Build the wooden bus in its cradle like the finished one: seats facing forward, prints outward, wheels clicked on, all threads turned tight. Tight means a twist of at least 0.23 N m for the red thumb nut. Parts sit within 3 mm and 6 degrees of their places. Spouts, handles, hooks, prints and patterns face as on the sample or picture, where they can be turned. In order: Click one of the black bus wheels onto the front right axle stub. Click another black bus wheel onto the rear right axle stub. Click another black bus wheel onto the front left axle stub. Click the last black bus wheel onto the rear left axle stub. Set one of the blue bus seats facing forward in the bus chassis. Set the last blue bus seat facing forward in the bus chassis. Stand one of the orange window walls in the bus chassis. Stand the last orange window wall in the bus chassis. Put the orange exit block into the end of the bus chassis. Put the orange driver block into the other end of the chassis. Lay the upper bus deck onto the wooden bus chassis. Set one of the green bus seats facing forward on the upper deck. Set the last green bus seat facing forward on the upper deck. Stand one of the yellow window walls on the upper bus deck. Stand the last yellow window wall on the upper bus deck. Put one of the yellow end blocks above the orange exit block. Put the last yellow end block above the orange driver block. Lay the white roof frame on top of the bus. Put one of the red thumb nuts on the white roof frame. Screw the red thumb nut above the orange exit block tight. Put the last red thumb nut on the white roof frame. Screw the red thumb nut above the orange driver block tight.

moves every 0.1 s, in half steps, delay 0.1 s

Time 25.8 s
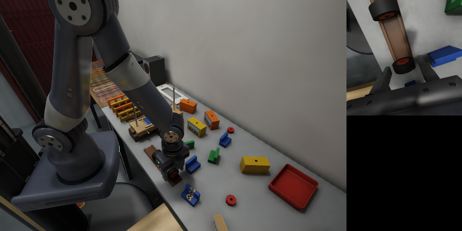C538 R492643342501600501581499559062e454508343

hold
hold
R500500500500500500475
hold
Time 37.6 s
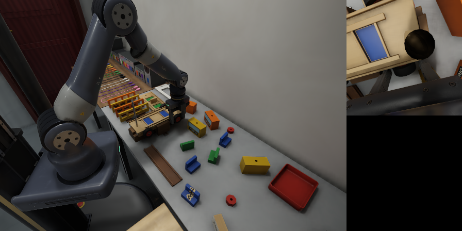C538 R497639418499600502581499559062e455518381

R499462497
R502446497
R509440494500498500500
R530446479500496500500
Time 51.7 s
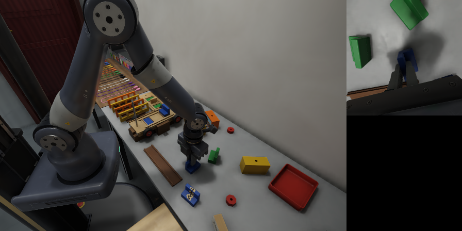C538 R510643355501600500566500425011e464514350

R496446502500516500500
R490438508502528501500
R484434518502534501500
R476434525500536500500
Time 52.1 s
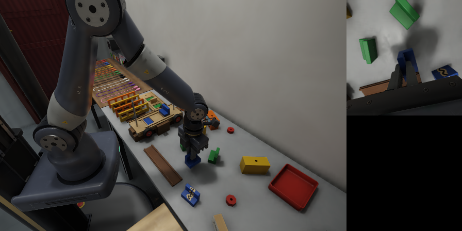C538 R509632356500600501556500417011e456509350

R471438534500538500500
R468446539500538500500
R463452543500538500500
R459456548502538501500
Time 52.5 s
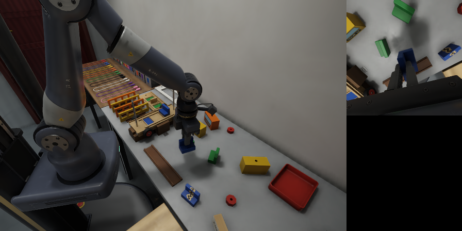C538 R503619363501600501531500405011e443503351

R458462549502536501500
R456468553502536501500
R455472554500538500500
R455476554500538500500
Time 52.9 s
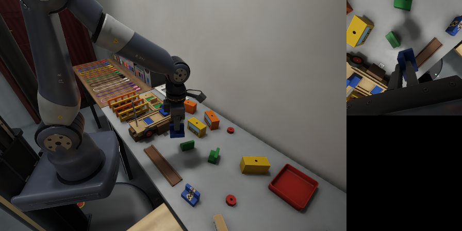C538 R494611374501600501504501400011e433500352

R455480554502538501500
R452484555502538501500
R451488557502538501500
R452494559502538501500
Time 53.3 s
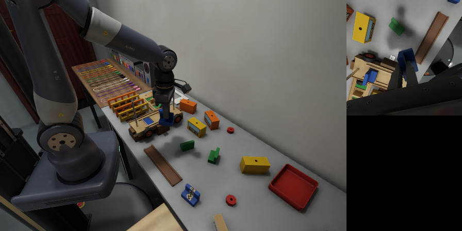C538 R484607386500600501475501403011e425498353

R453498558502538501500
R453502558502538501500
R454510556502538501500
R455518554500536500500
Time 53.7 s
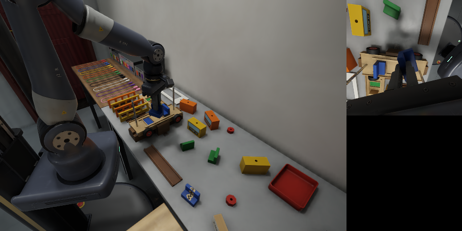C538 R474606399500600501449501414011e422498355

R458530549500536500500
R463542543502536501500
R474550529502532501500
R489552514502524501500
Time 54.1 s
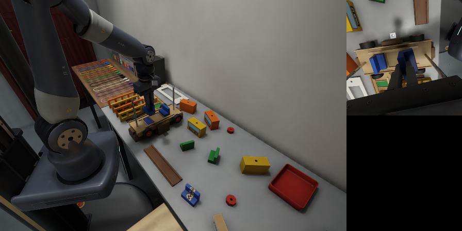C538 R465613410500600501428501431011e424499362

R495550504502514501500
R498542499
R499524497
hold
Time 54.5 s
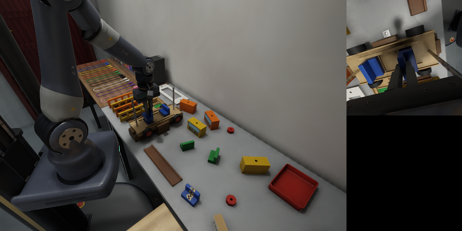C538 R463624412499600502420500440011e429502369

hold
hold
R501502498
R501508498
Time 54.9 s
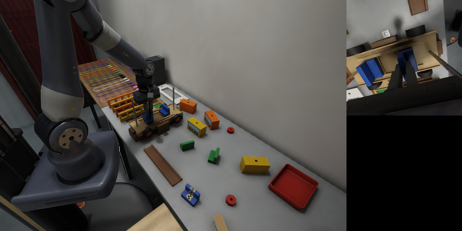C538 R463625412499600502420501440011e429502369

R501512498
R498510499
R498510499
R501510498
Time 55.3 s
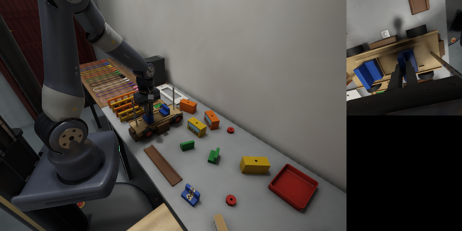C538 R463627412499600502420501440011e431503371

R501506498
hold
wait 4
R498502499
hold
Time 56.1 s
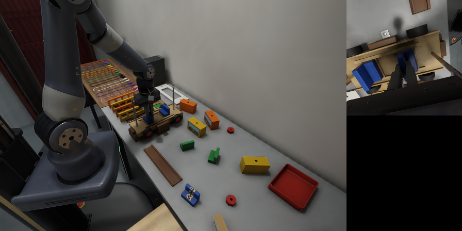C538 R463628412500600501420501440011e431503372

hold
R501498498
hold
hold
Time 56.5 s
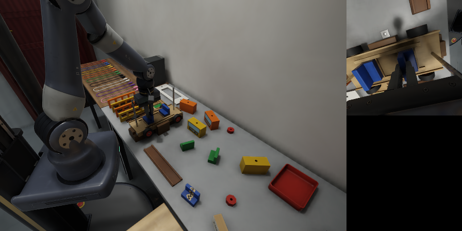C538 R463628412499600502420500440011e431503372

hold
R498500499500500500517
hold
hold
hold
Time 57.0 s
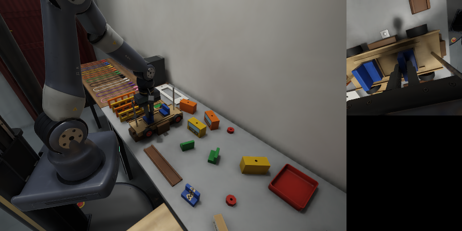C538 R463628413499600502420500440019e431503372

hold
R499486497
R499468497
R497452501500492500500
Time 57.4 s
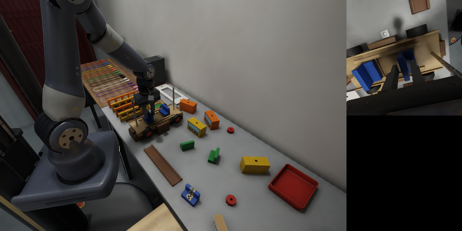C538 R463627412499600501420500440028e431503371

R493446507500482500494
R481446519500474500500
R468452531500468500500
R458460542500464500500
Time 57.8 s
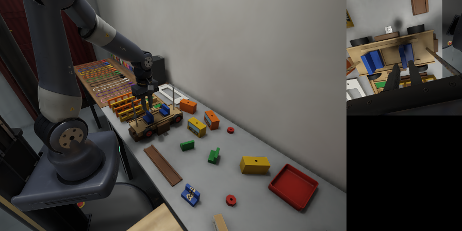C538 R460615415499600501430500429022e423500365

R454470549500462500500
R452478552500462500500
R450484551500464500500
R449490553502464501500
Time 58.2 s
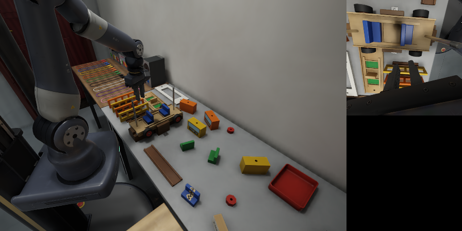C538 R451610425500600501449501414022e421500366

R449494553502464501500
R449498553500464500500
R449500553500464500500
R449502553502462501500
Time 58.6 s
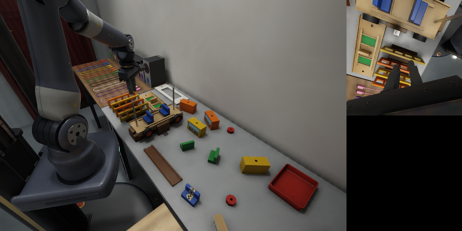C538 R440608437500600501475501403022e418501371

R449506553502462501500
R450510551500464500500
R450514551500464500500
R450516551500464500500
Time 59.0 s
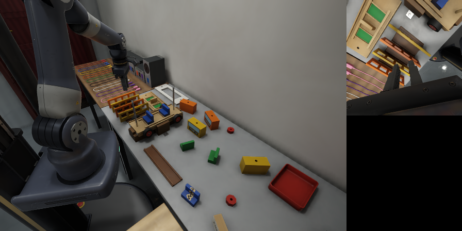C538 R429610448500600500503500400022e416504380

R451520549500464500500
R454526549502464501500
R455530547502462501500
R457538544500462500500
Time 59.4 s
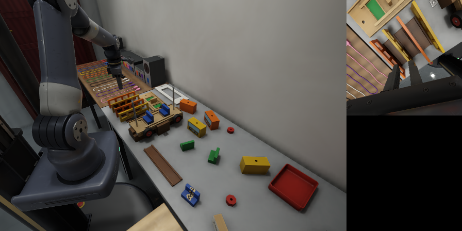C538 R418614460500600500530500405022e413509390

R463548538500464500500
R475548527502470501500
R486542515502474501500
R495526504500484500500
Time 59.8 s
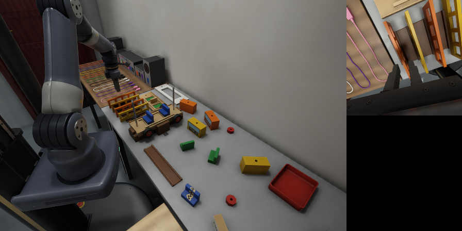C538 R410624468500600500554500416022e410515400

R498510499
hold
R501498498
hold
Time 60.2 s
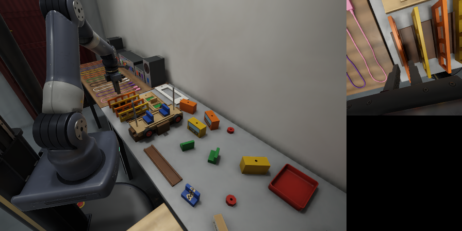C538 R410627469500600500560500420022e409517403

R501508498
R501520498
R501532498
R499538497
R499538497
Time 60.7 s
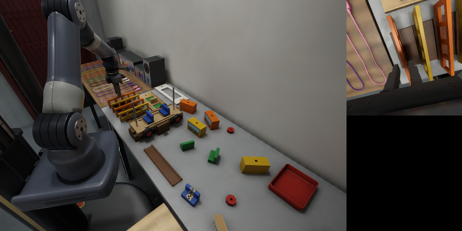C538 R410632469500600500560500420022e410519405

R499530497
R501518498
hold
hold
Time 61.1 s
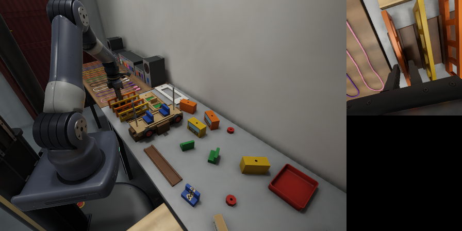C538 R410638469500600500560500420022e410522408

R500498500502498501478
hold
R501498498500500500500
hold
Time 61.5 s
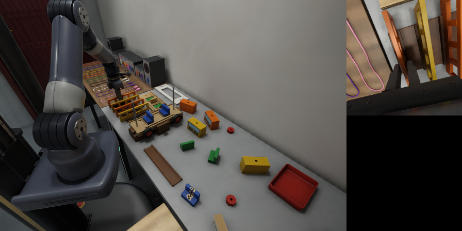C538 R410638469500600501560501420012e410522408

hold
hold
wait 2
R499480497
R502458497
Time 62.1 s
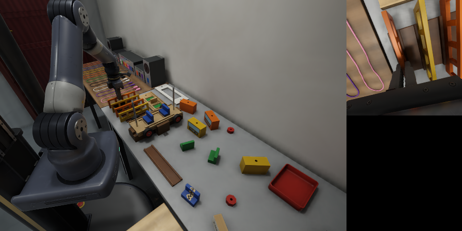C538 R410638469500600500560500420007e410522408

R514436485
R530426472
R547426457
R559436446
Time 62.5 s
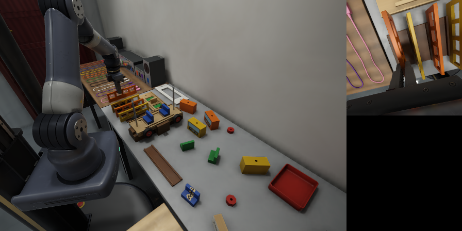C538 R414624465500600501560501420007e411515400

R569446438
R574456434
R575466432
R577472429
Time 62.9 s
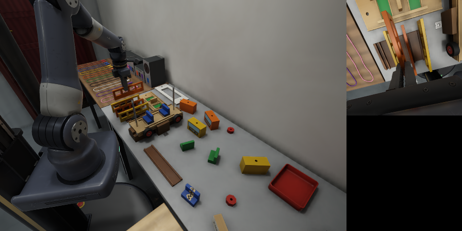C538 R429614452499600501560501420007e416507386

R579480427500502500500
R577490429
R579500430
R579512430
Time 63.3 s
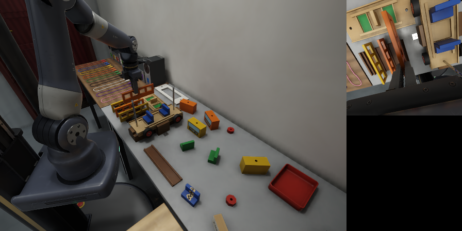C538 R446610437499600501560502420007e421502374

R569528438
R554542449
R535546468
R517540485
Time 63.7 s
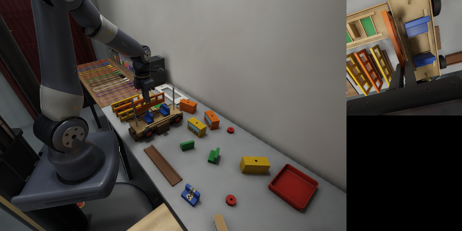C538 R461619424499600501559501420007e427503372

R504524493
hold
R498498499
hold
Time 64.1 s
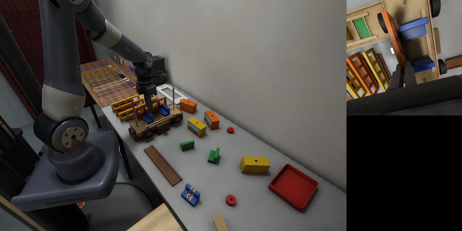C538 R461622424500600501559501420007e429503374

hold
hold
R499504497
R499508497
R501512498
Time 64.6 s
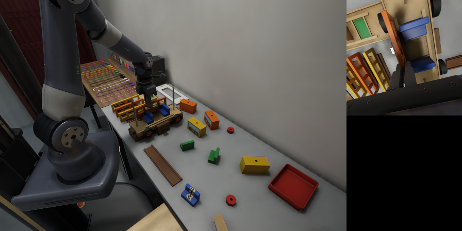C538 R461622424500600501559501420007e429504374

R501512498
R499510497
R499508497
R500506500
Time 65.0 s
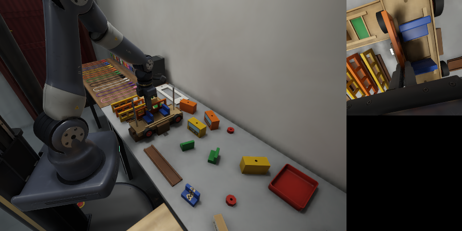C538 R461625424500600501560501420007e430504376

hold
R499500497
hold
R499500497502500501515
hold
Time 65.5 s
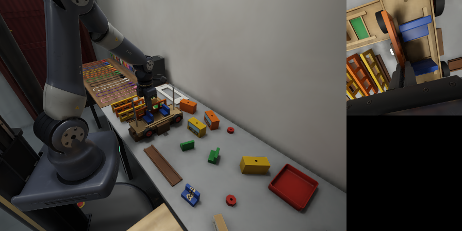C538 R461625424500600501559501420007e430505376

hold
hold
R499496497
R499482497
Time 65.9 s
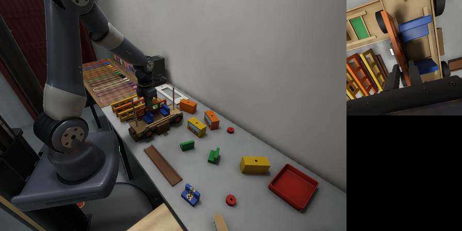C538 R461626424499600501559502420022e430505376

R498464499
R492452505
R481452511
R456462527
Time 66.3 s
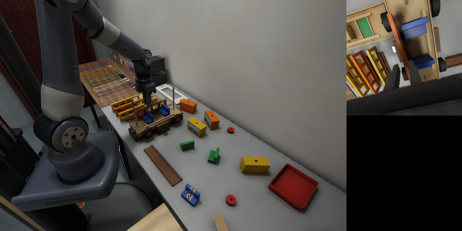C538 R460618424499600502559502420022e428503372

R434476543
R421494551
R418508552
R418520552500500500500
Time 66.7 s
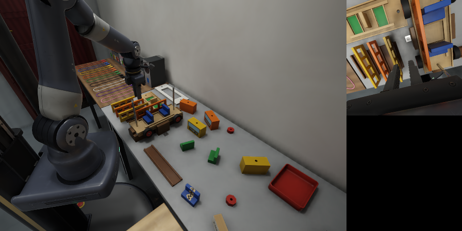C538 R446614434500600501560501420022e422502373

R421530551
R431540543
R445546533
R465544520
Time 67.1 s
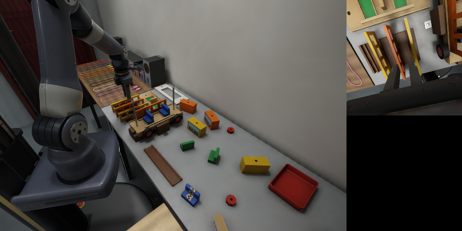C538 R430621444500600501559501420022e418505382

R483534511
R495518504
hold
hold
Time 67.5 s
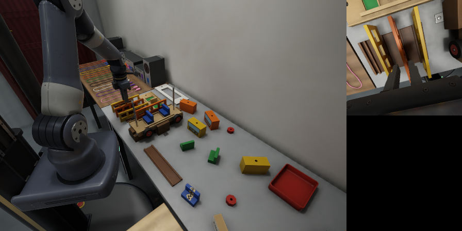C538 R426628447500600501559501420022e417508389

hold
hold
R499510497500498500500
R499524497
R501536498
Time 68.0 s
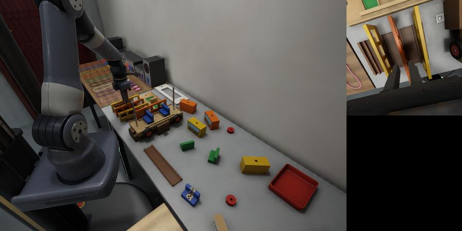C538 R426630447500600501560501420022e417509391

R501540498
R499536497
R499526497
R501514498
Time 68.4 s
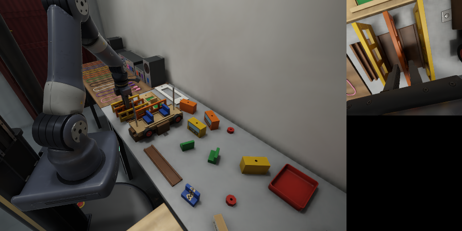C538 R426637447500600501560501420022e418512395

hold
hold
R498498499500500500478
hold
hold
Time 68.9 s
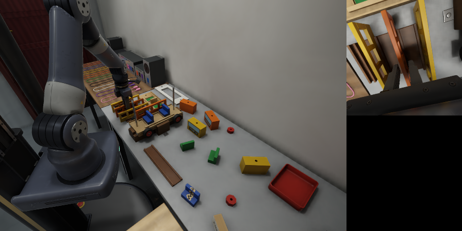C538 R426639447500600501560501420021e418513396

R501498498
hold
hold
hold
hold
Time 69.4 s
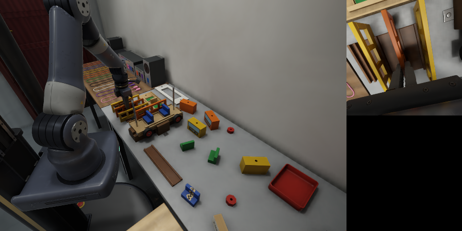C538 R426638447500600501560501420007e418513396

R501478498
R501454498
R504428493
R509410489
R518398483
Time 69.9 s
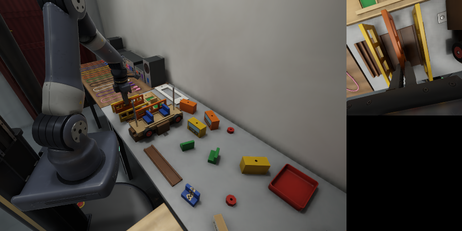C538 R427630446500600501560501420007e417509390

R525396476
R536400466
R546406458
R555416452
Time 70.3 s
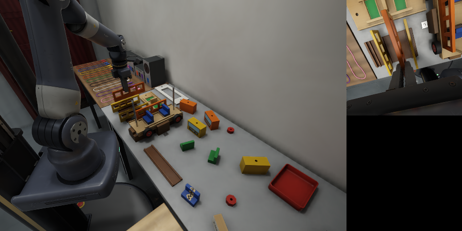C538 R432607441499600501560501420007e416501373

R561422447
R567434441
R575444436
R581458431
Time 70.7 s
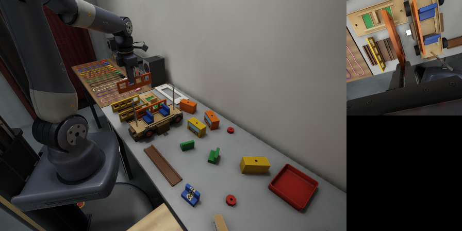C538 R445591430499600501560502420007e415498359

R582470429
R583490428
R582510429
R566536443
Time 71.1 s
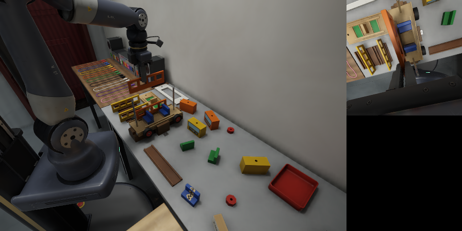C538 R465585414499600501560502420007e416497352

R547558461
R526584479
R510602492
R501606498500502500500
